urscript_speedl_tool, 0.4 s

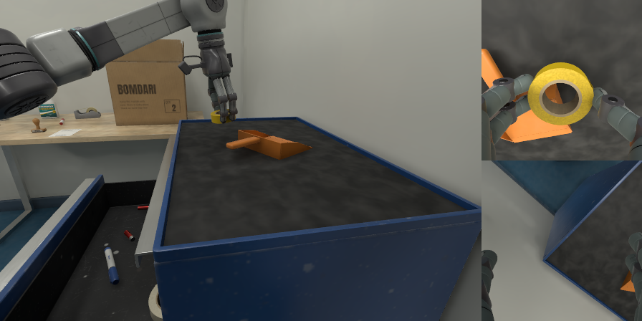R 189 -102 191, 0 100 0, -83 0 56, 126, tips 0 -75 146, 12 74 147, -12 74 147. L -45 112 605, 13 99 8, -40 -2 92, 53, tips 0 36 145, 12 -34 147, -12 -35 146. Camera 1159, 0 37 93, 100 -1 0

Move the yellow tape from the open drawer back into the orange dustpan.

speedl(in_tool([0.000, -0.001, 0.000, 0.00, 0.00, 0.00]), a=5) # right
rq_move(0) # right
set_thumb([0.000, 0.000, 0.000]) # right
set_index([0.000, 0.000, 0.000]) # right
set_middle([0.000, 0.000, 0.000]) # right
speedl(in_tool([-0.176, -0.106, 0.036, -0.07, -0.03, -0.62]), a=5) # left
rq_move(178) # left
set_thumb([0.000, 0.000, 0.000]) # left
set_index([0.000, 0.000, 0.000]) # left
set_middle([0.000, 0.000, 0.000]) # left
